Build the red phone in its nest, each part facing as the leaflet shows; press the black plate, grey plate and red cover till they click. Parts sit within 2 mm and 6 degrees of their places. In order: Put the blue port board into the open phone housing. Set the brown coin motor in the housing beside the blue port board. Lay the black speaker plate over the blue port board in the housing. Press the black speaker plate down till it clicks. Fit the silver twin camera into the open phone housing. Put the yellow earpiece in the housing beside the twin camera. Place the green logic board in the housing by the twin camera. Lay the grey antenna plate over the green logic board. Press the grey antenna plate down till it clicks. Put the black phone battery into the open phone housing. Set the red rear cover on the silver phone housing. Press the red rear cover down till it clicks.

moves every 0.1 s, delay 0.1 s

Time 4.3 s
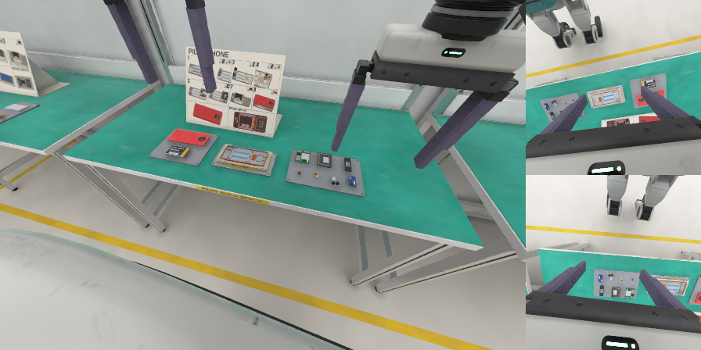C549 R554558308500600500405500532128e606504256 L462542343500600500405500532128e407492295

hold
B500500503
B500500511
B500500523
L499500500 B500500534
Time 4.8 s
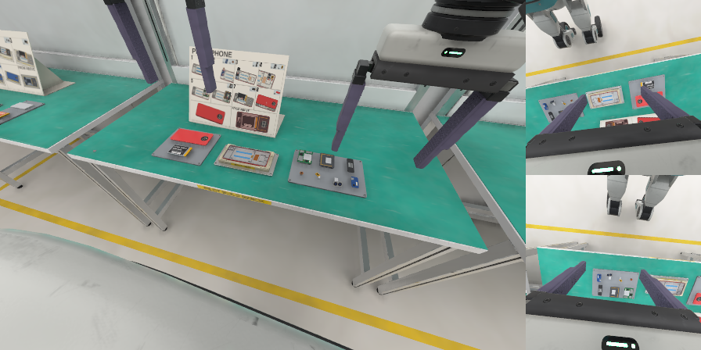C549 R554558308500600500405500532128e607504255 L462542343500600500405500532128e408492296

R499500500 B500500544
L499500500 B500500553
R499500501 B500500561
L499500499 B500500567
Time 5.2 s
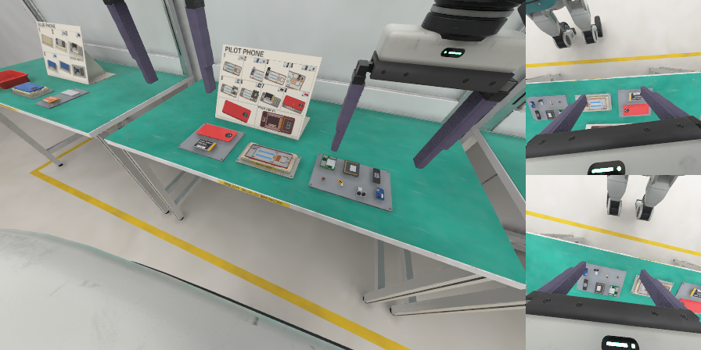C549 R554558309500600500405500532128e606504256 L462542343500600500405500532128e407492295

L499500499 B500500572
B500500575
B500500577
B500500577
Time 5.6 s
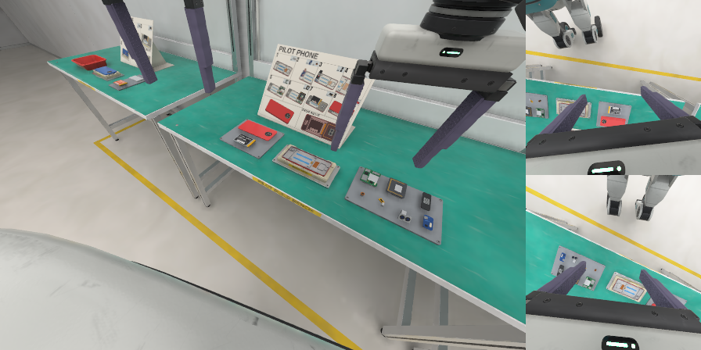C549 R554558309500600500405500532128e607504253 L462542343500600500405500532128e409493297

B500500575
L500500500 B500500571
B500500565
B500500558
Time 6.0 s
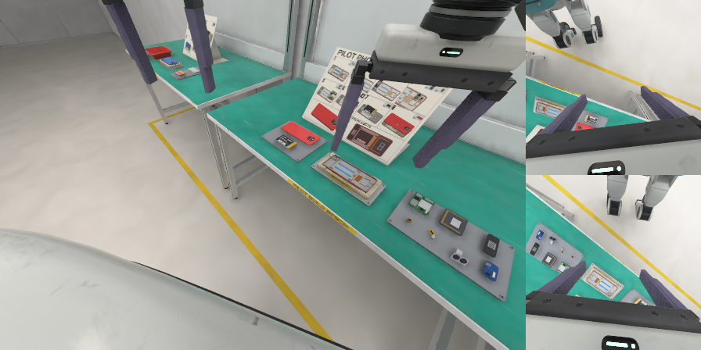C549 R554558309500600500405500532128e607504254 L462542343500600500405500532128e409493297

B500500551
B500500542
L501500500 B500500531
R501500499 B500500520
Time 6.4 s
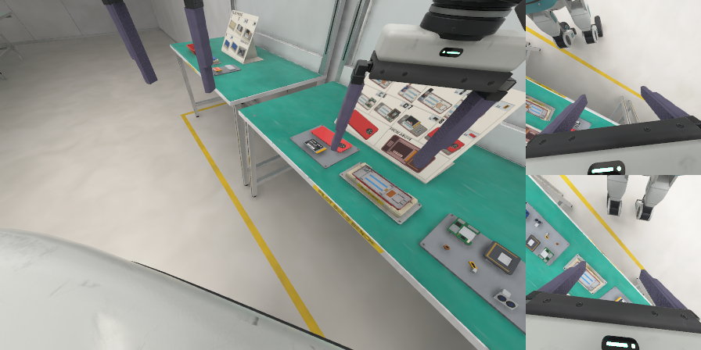C549 R554558309500600500405500532128e607504255 L462542343500600500405500532128e408493296

B500500509
L501500500 B506500503
B519500503
L501501502 B535500506
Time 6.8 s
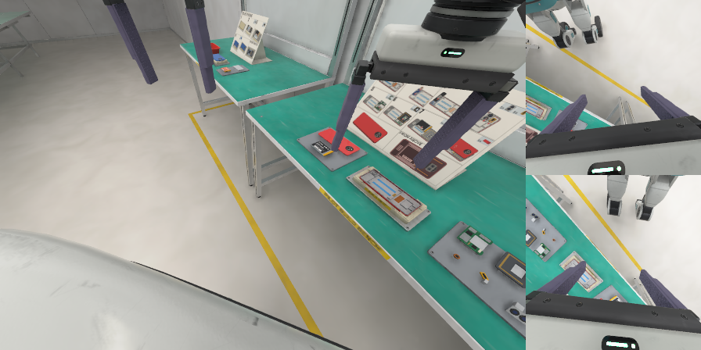C549 R554558309500600500405500532128e606504256 L462541343500600501405500532128e407493295

B547500509
B554501511
B556501511
B552501510
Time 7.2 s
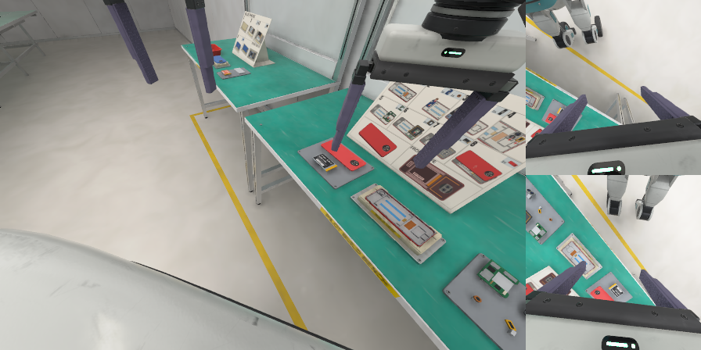C549 R554558308500600500405500532128e605504253 L462542343500600500405500532128e406492292

B543500509
L500499499 B529500506
B514500503
B502500496
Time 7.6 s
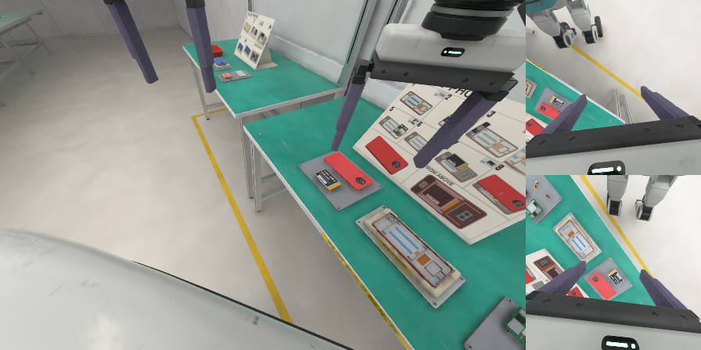C550 R554558308500600500405500532128e606503256 L462542343500600500405500532128e407492294

B498500484
B499500470
R502500500 L502500501 B500500457
B500500446
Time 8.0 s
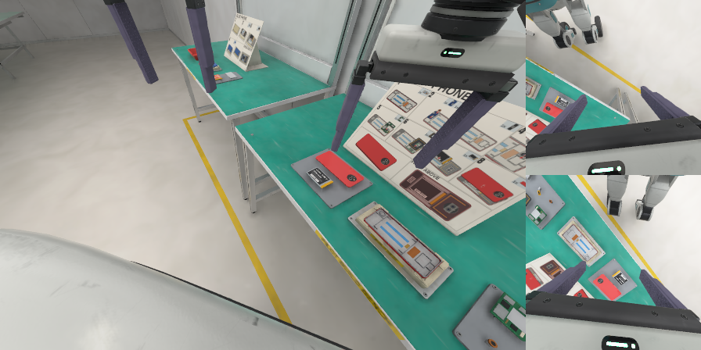C549 R554558308500600500405500532128e606504258 L462542343500600500405500532128e406492293

R501500499 B500500438
B501500432
L501500500 B501500428
B500500428
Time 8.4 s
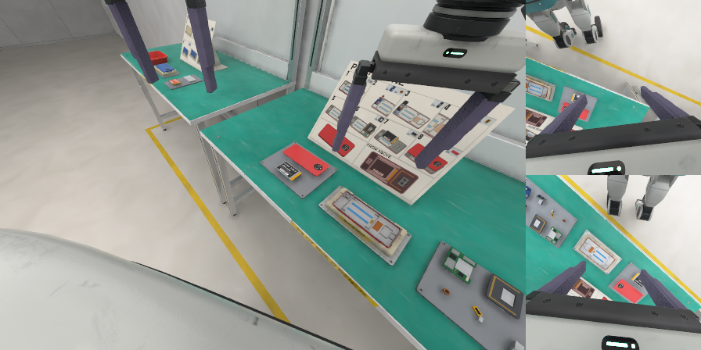C549 R554558308500600500405500532128e607504256 L462542343500600500405500532128e408492295

B500500430
B500500436
B500500444
B500500454
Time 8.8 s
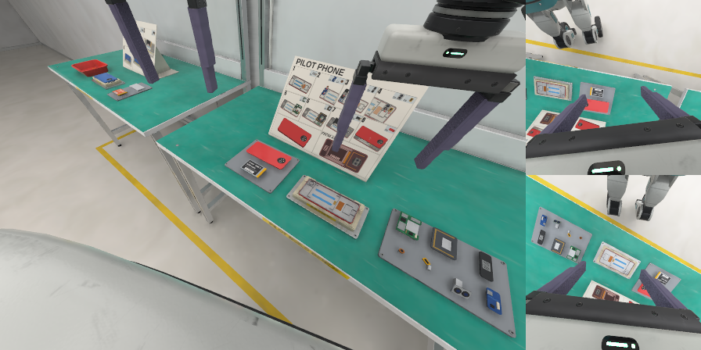C549 R554558308500600500405500532128e607504256 L462542343500600500405500532128e408492295

L499500500 B500500465
B500500478
R499500501 L498501500
hold
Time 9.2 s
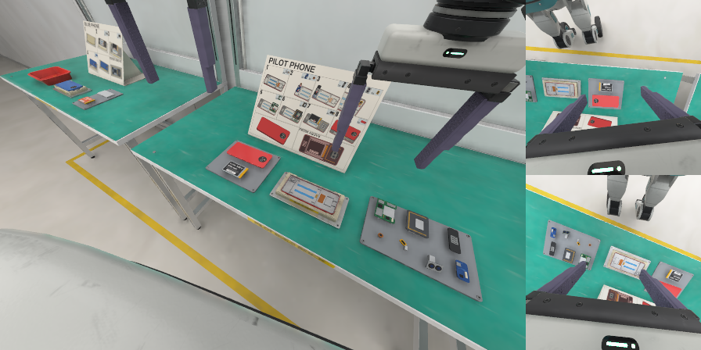C549 R554558308500600500405500532128e606504256 L462542343500600500405500532128e407492295

hold
hold
hold
hold
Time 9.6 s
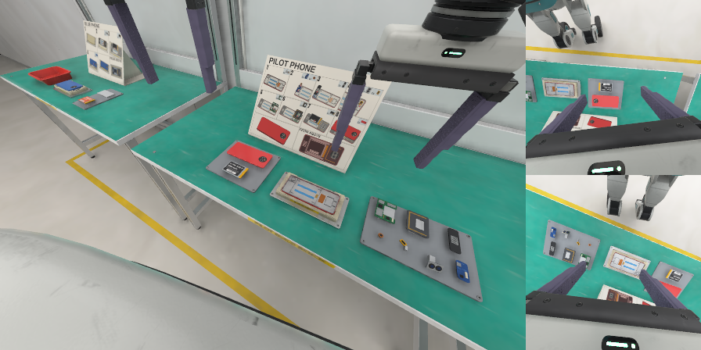C549 R554558308500600500405500532128e606504256 L462542343500600500405500532128e407492295

R501500499500500500460 L500500501
R507500496500501500460 L499502506
R514501493500502500460 L498505513
R523504488500502500500 L498511520
R531507483500502500460 L497518525
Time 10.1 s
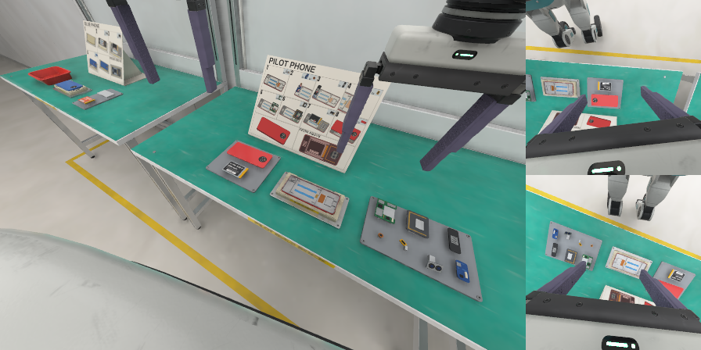C549 R557558307500600500406500533124e609504254 L462543346500600500405500532128e408493296

R537510480500503500460 L496525528
R540513479499503500460e527512469 L496529527
R540517478499503500474e525513467 L497530524
R540519478500503500500 L498528519
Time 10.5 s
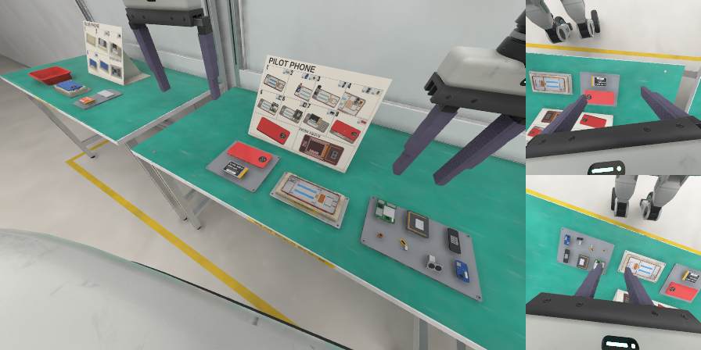C549 R572563298499600500407499537044e621509242 L460553357500600499405500532128e412497301

R539521479500503499500 L498522512
R538522479499503499500 L499516507
R537525480499503500500 L499509503
R536527481499503500500
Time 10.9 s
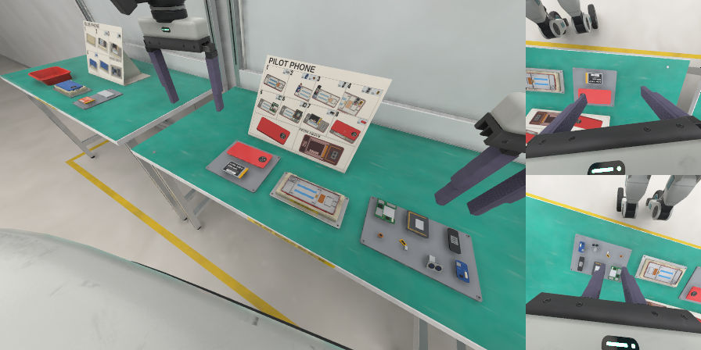C549 R592573288500600500409500542037e632520223 L459564364500600500405500532128e413501305

R534530481500503499500
R533531482500503499500
R531534483500503500500
R528536485500503500500
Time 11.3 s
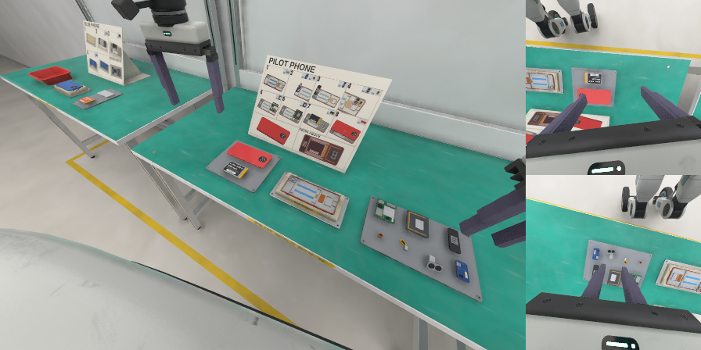C549 R607587279500600500411500546037e636530208 L459564364500600500405500532128e413501305

R522535488500503499500
R517533491
R512527494500502500500
R508521496500503500500
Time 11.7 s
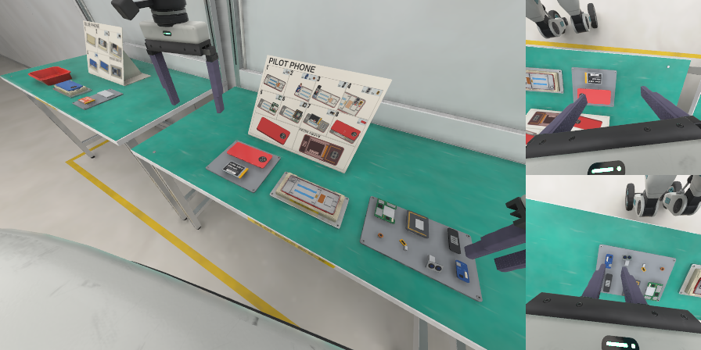C549 R615600275500600500413500549037e636535202 L459564364500600500405500532128e413501305

R504514498
R502508499500501499500
R501504499500501500500
hold
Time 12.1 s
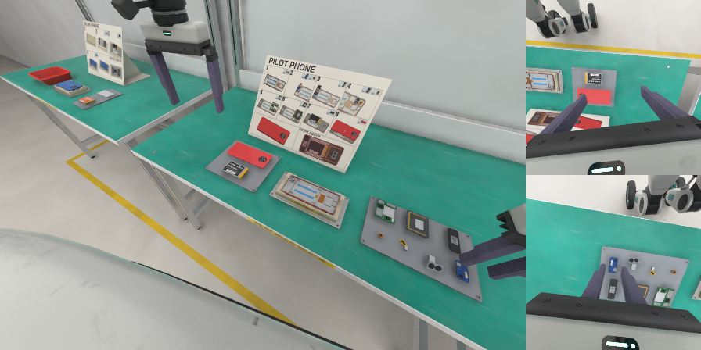C549 R618607273500600500414500552037e636536200 L459564364500600500405500532128e413501305

hold
hold
R500506501e499496502
R500512501e500498503
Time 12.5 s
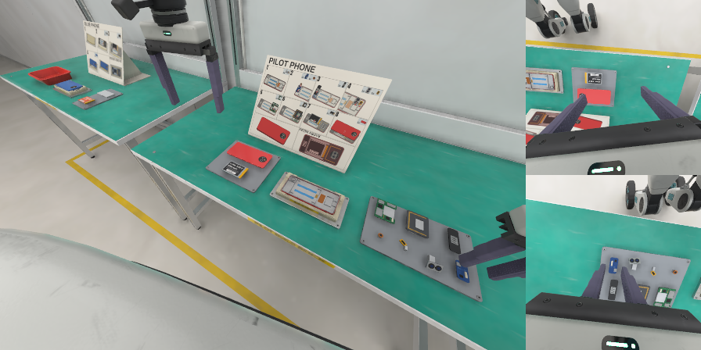C549 R618608273500600500415500552037e636536200 L459564364500600500405500532128e413501305

R500514501
R500514500
R500510500
R500507500
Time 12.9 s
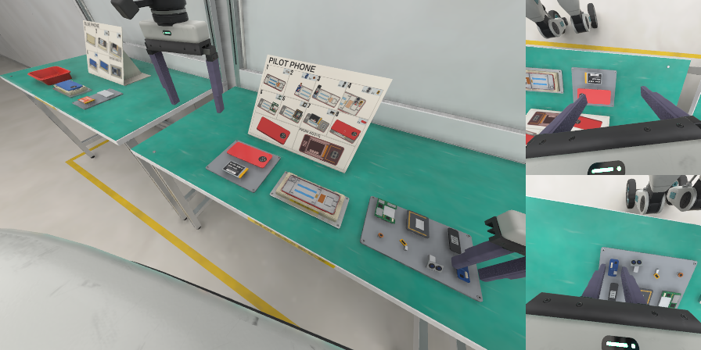C549 R618613274500600500415500552037e636536201 L459564364500600500405500532128e413501305

R500505500
R500503500
hold
hold
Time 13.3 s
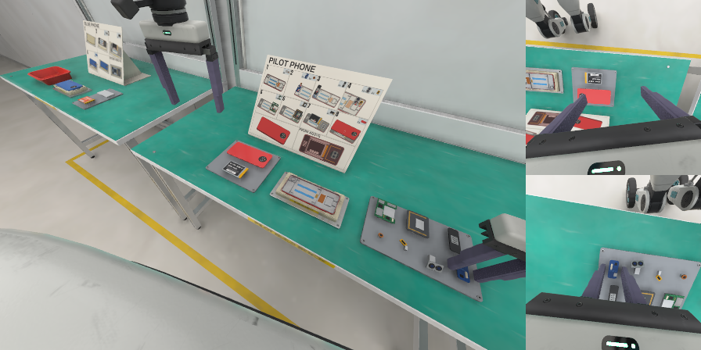C549 R618616274500600500415500552037e636537201 L459564364500600500405500532128e413501305

R500500500500500500482
hold
hold
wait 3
R500499500
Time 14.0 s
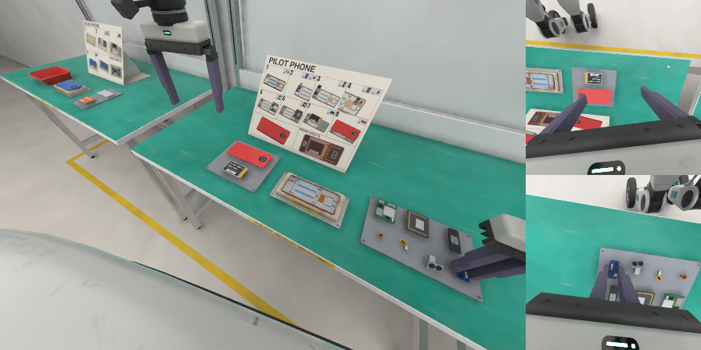C549 R618616274500600500415500552021e636537201 L459564364500600500405500532128e413501305

R500496500
R500492500
R500488500
R500485500
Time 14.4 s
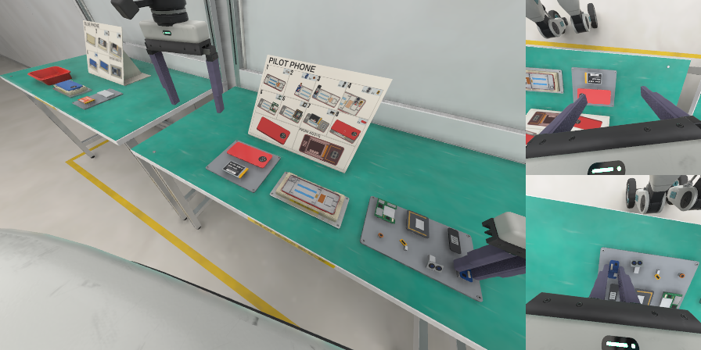C549 R618612274500600500415500552021e636536201 L459564364500600500405500532128e413501305

R500490500
hold
hold
R493498505
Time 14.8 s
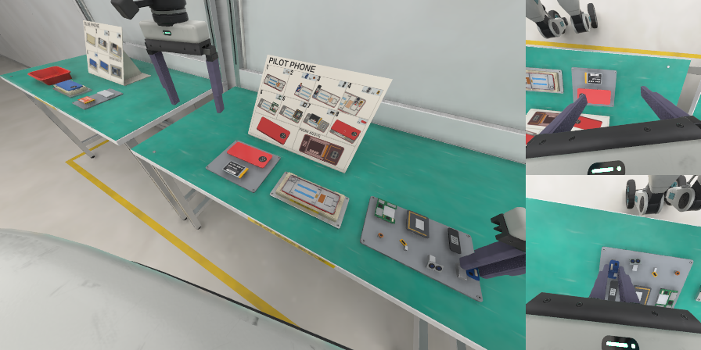C549 R618610274500600500415500552021e636536201 L459564364500600500405500532128e413501305

R485496510
R475495515
R467495520
R461495524e496488540
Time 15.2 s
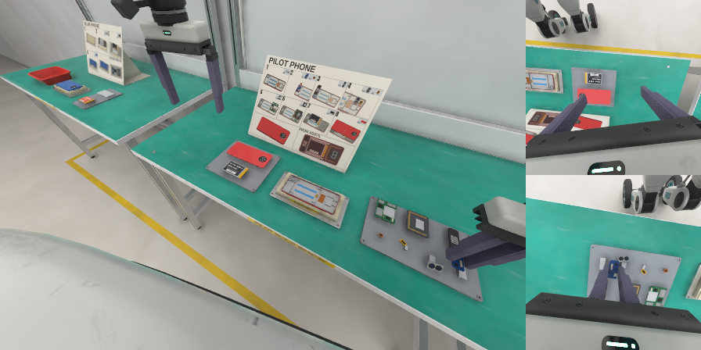C549 R610608279500600500415500552021e636534207 L459564364500600500405500532128e413501305

R457495527
R455496528
R454497528500500500500
R455497528
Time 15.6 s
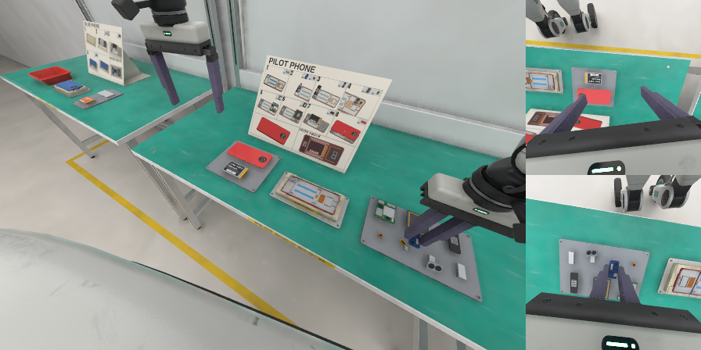C549 R591607291500600500415500552021e633530226 L459564364500600500405500532128e413501305

R455498528e478493546
R455499528e475491543
R455499528
R455500528
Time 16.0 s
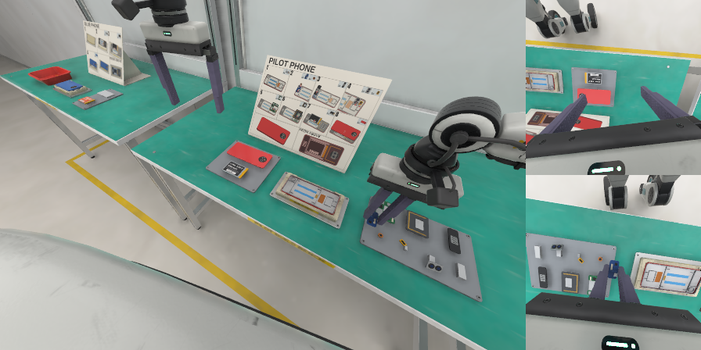C549 R571606303501600499415501552021e623527248 L459564364500600500405500532128e413501305

R455500528
R455501528
R455501528
R455503528
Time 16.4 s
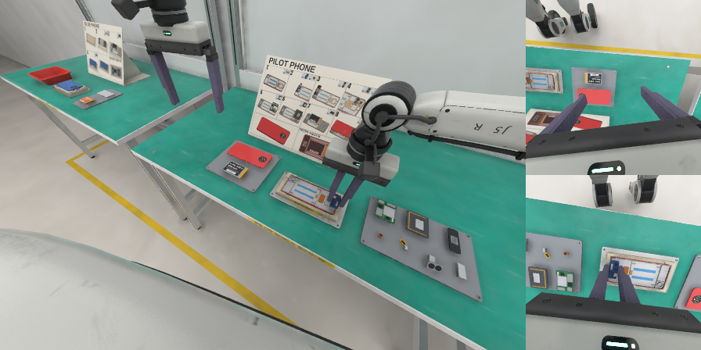C549 R550606316501600499415501552021e608527265 L459564364500600500405500532128e413501305

R455504527
R459505525
R465505522
R473506518
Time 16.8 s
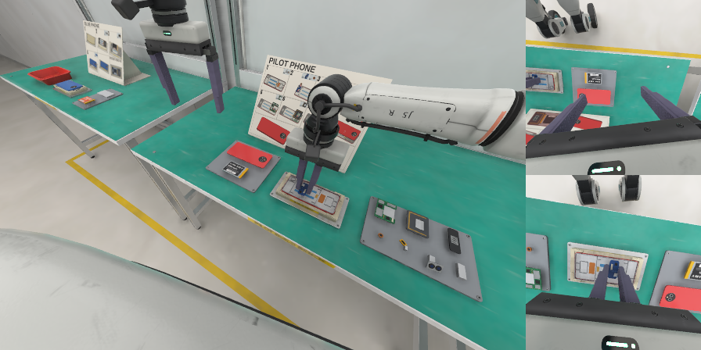C549 R530608328500600499415501552021e585531279 L459564364500600500405500532128e413501305

R481506514
R488505509
R493504505
hold
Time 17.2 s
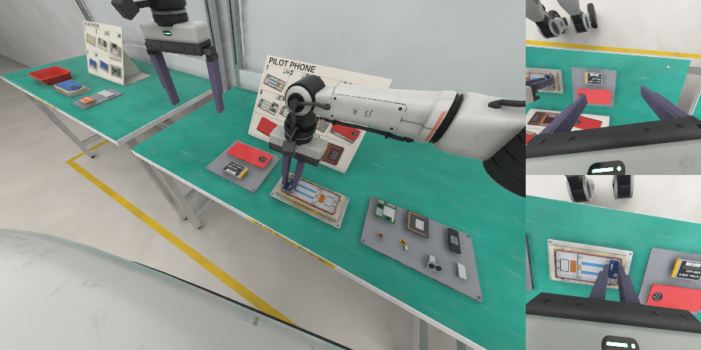C549 R524610332500600499415501552021e578533281 L459564364500600500405500532128e413501305

R500501501
hold
hold
R501502499
R501503499
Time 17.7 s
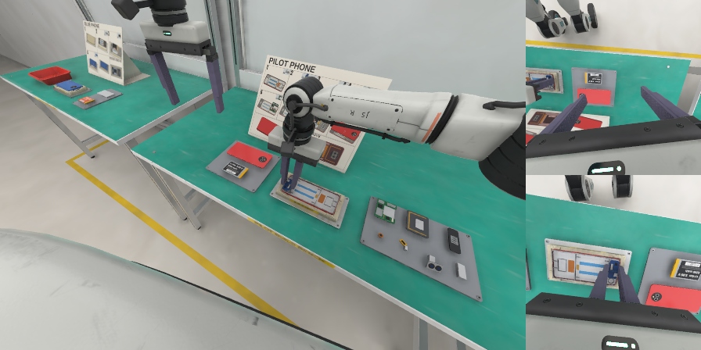C549 R523611333500600500415500552021e577533282 L459564364500600500405500532128e413501305

R501504500
R501503501
R500503501
R500502500500500500506
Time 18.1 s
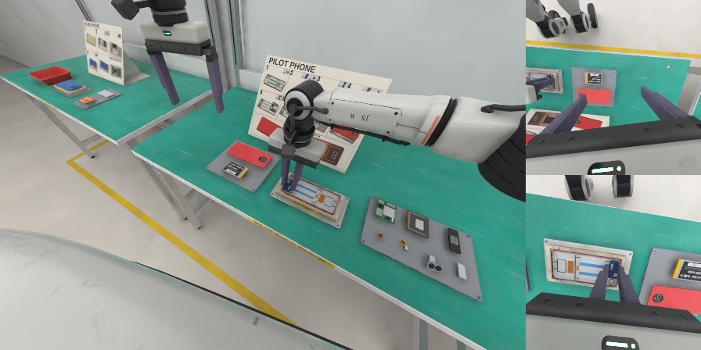C549 R524612333500600500415500552021e577534282 L459564364500600500405500532128e413501305

Re499496500
hold
hold
hold
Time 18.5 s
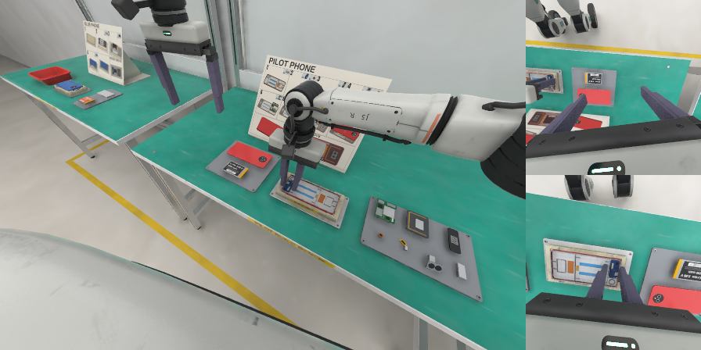C549 R524612333500600500415500552027e577533282 L459564364500600500405500532128e413501305

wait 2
R500499500
R500496500
R500492500
R500490500
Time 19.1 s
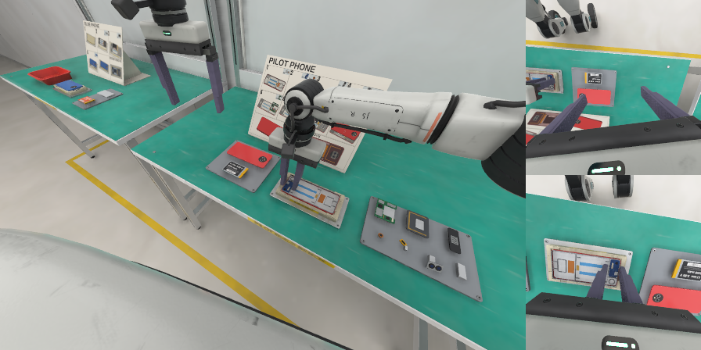C549 R524611333500600500415500552027e577532282 L459564364500600500405500532128e413501305

hold
R500498500
hold
hold
R505496497500504500500
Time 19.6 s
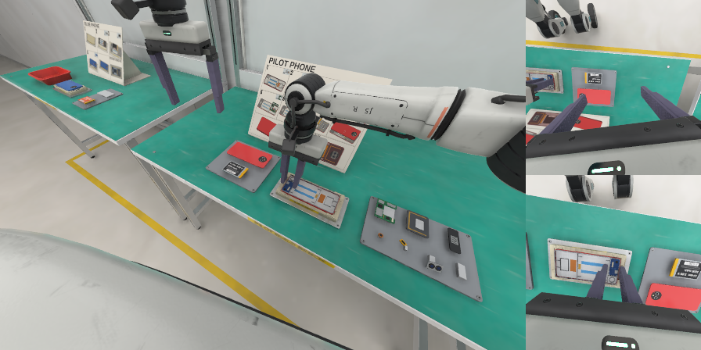C549 R524609333500600500415500552027e577531281 L459564364500600500405500532128e413501305

R512493492500510500500
R521492486500514500500
R529493481500516500500
R535493477500517500500
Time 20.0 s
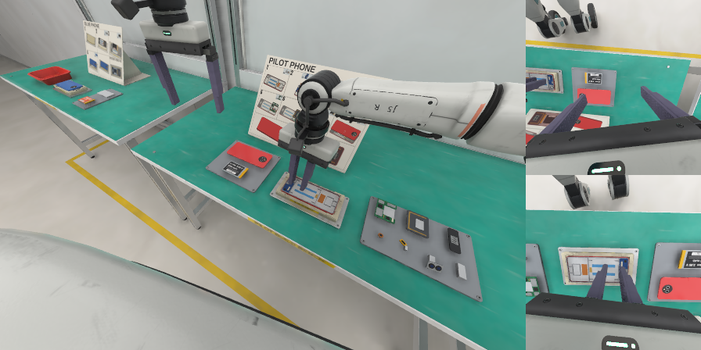C549 R532606327500600500426500567027e588528277 L459564364500600500405500532128e413501305

R539495474500517500500
R541497473499517500500
R541498472499517500500
R541500472499517500500
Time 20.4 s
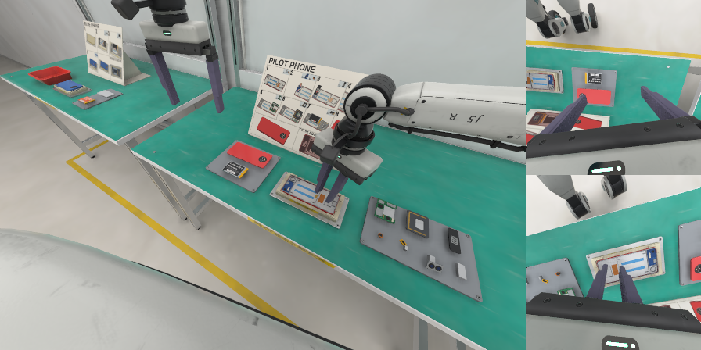C549 R548604317500600501444499583027e602525269 L459564364500600500405500532128e413501305

R541502473499517500500
R540504473499517500500e531497466
R539506474499517500500
R536507476499517500500
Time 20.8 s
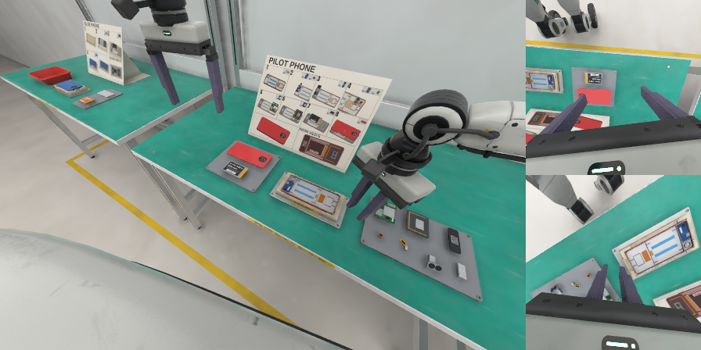C549 R565605304499600501467499594027e618524255 L459564364500600500405500532128e413501305

R531510479499517500500
R523511485500516499500
R516511489500514499500
R510509493499511500500
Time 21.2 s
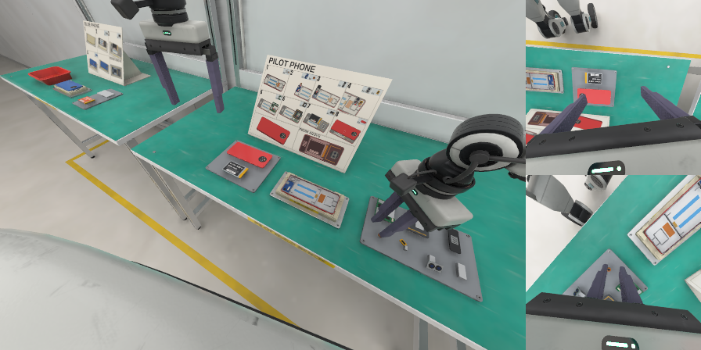C549 R578609296500600501492499600027e627527242 L459564364500600500405500532128e413501305

R505507497499508500500
R502503499
R501501500500501500500
hold
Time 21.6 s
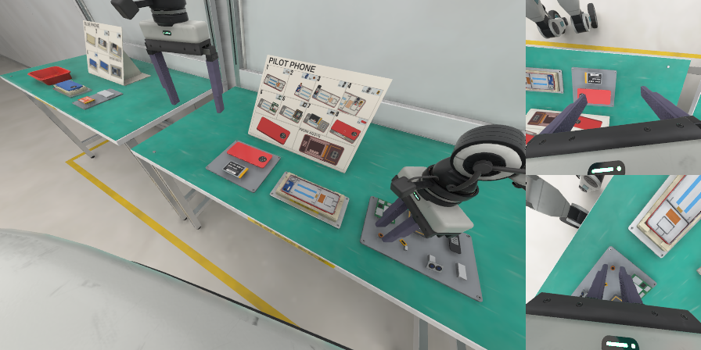C549 R580612295499600500502500600027e628528239 L459564364500600500405500532128e413501305

hold
R500504499500500499500
R500507499
R500508499
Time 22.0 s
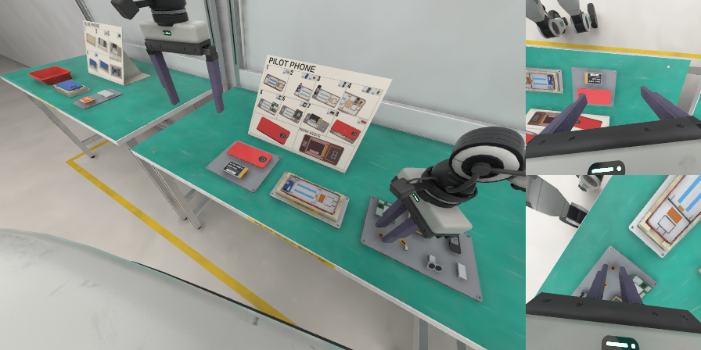C549 R580613295500600500502500600027e628528239 L459564364500600500405500532128e413501305

R500507500500501500500
R500505500
hold
R500501500
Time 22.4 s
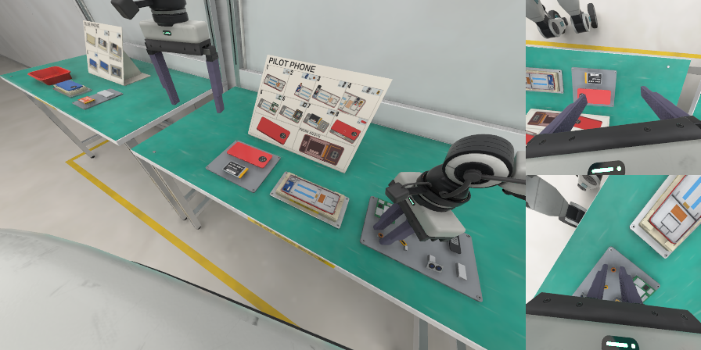C549 R580616294500600500503500600027e628530240 L459564364500600500405500532128e413501305

R500500500500500500482
R500500500
hold
hold
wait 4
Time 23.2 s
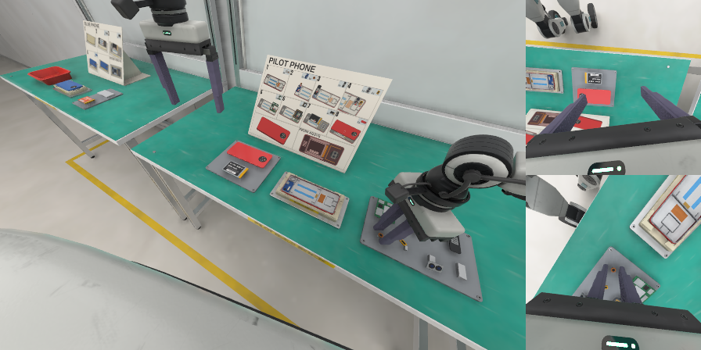C549 R580616294500600500503500600015e628530240 L459564364500600500405500532128e413501305

hold
R500496500
R500492500
R500487500
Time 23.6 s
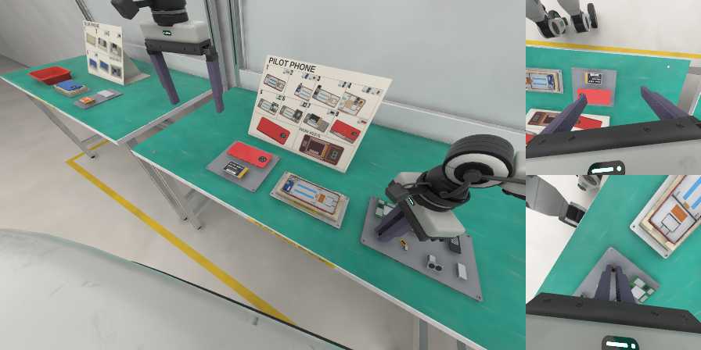C549 R580615294500600500503500600011e628529239 L459564364500600500405500532128e413501305

R500486500
R500491500
hold
hold
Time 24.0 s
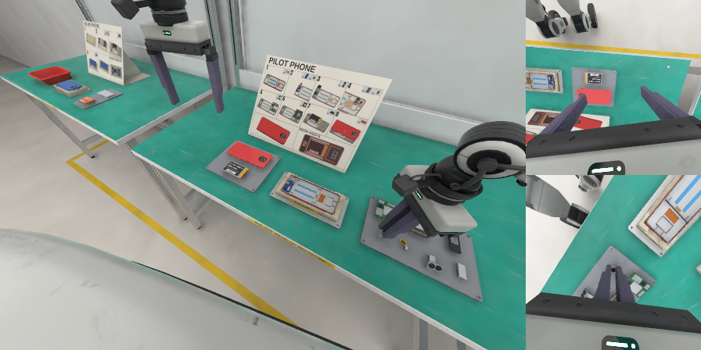C549 R580610294500600500503500600011e628528239 L459564364500600500405500532128e413501305

R500500500
R499499501
R495497505500502500500e496493506
R489495510500505500500e492492513
R480494516500507500500
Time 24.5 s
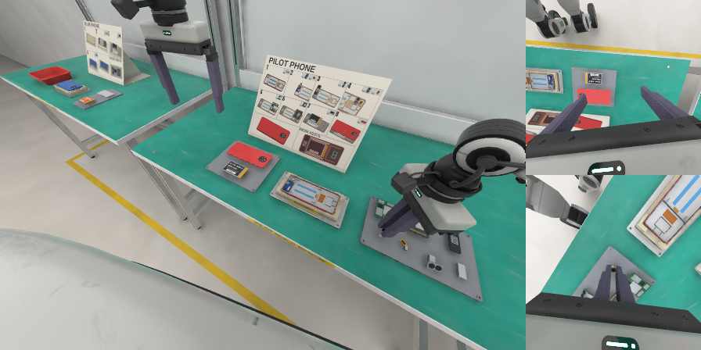C549 R578609296500600500505500600011e626526242 L459564364500600500405500532128e413501305

R474494523500508500500
R468495528500508500500
R464495531501508500500
R463496531501508500500
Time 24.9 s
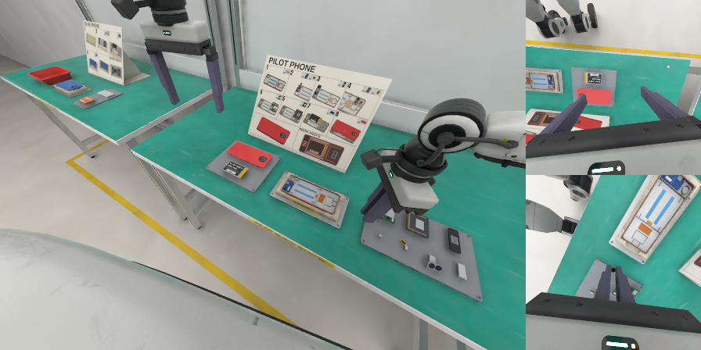C549 R566607307500600500517500599011e616524257 L459564364500600500405500532128e413501305

R463497532500508500500
R464499532500509500500
R463501532501509500500
R463502532502508501500e460502526
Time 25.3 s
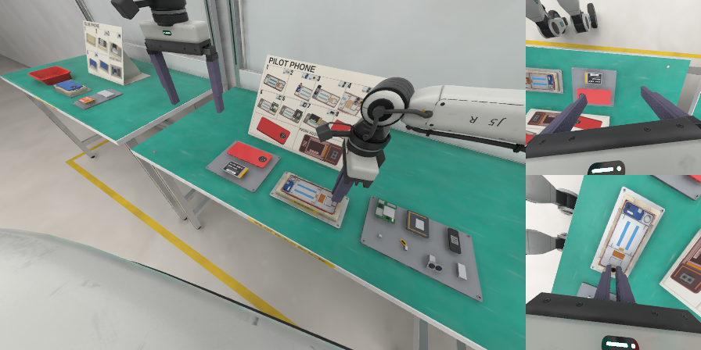C549 R550606321501600499530501595011e600526271 L459564364500600500405500532128e413501305

R464502532501508501500
R468504529501508500500
R472507525501508500500
R478507520501508500500
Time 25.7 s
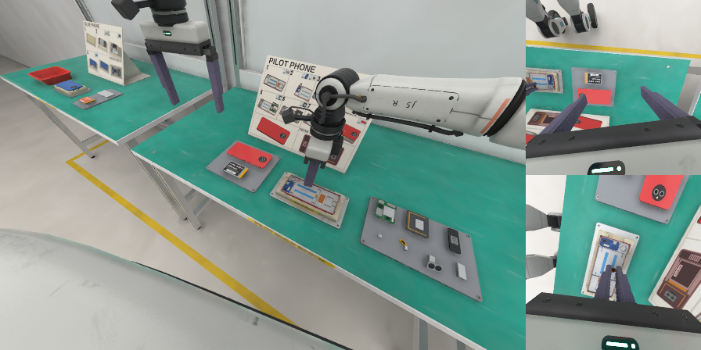C549 R536607333500600499541501591011e586527278 L459564364500600500405500532128e413501305

R484507515501507500500
R491507510501506500500
R496506505501504500500
R499503502
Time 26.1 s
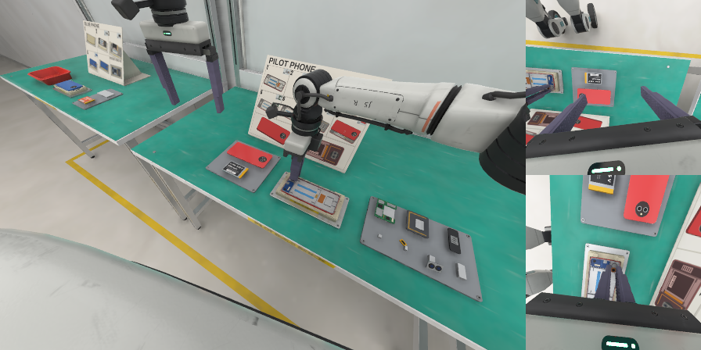C549 R528610340500600499551500586011e574532282 L459564364500600500405500532128e413501305

hold
hold
R500501501
R500502501
R500503500
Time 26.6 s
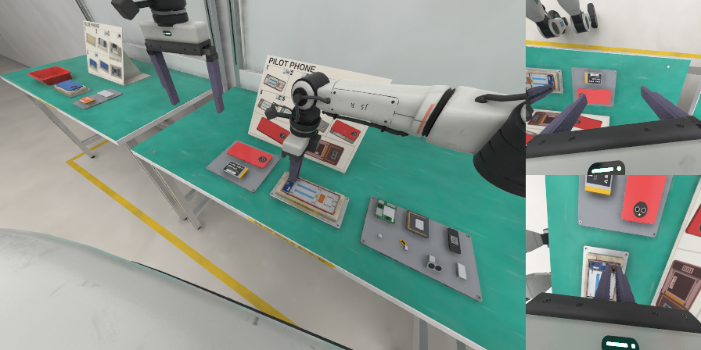C549 R528611340500600500552500586011e574532282 L459564364500600500405500532128e413501305

R500503500
R500502500
R500501500500500501507
hold
